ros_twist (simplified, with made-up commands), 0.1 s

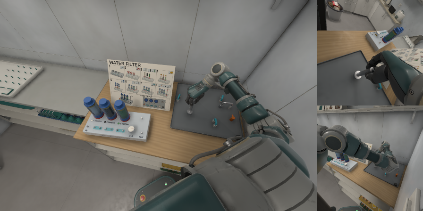R 400 -407 142, 0 -1 -100, 12 99 -1, 10, tips 15 34 124, 23 57 124, 6 60 125, -10 41 58, -21 40 53. Base. Head -27 56. Camera 115 -39 737, 50 -25 -83, -45 -89 0

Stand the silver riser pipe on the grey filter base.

twist: {linear: {x: 0.055, y: 0.218, z: 0.046}, angular: {x: 0.03, y: -0.01, z: 0.75}}
gripper: {position: 0.000}
thumb: {thumb_x: 0.005, thumb_y: 0.016, thumb_z: -0.010}
index: {index_x: 0.000, index_y: 0.000, index_z: 0.000}
middle: {middle_x: 0.000, middle_y: 0.000, middle_z: 0.000}
ring: {ring_x: 0.001, ring_y: 0.004, ring_z: -0.010}
little: {little_x: 0.000, little_y: 0.000, little_z: 0.000}
cmd_vel: {linear: {x: 0.000, y: 0.000}, angular: {z: 0.00}}
head: {pan: 0.00, tilt: 0.00}
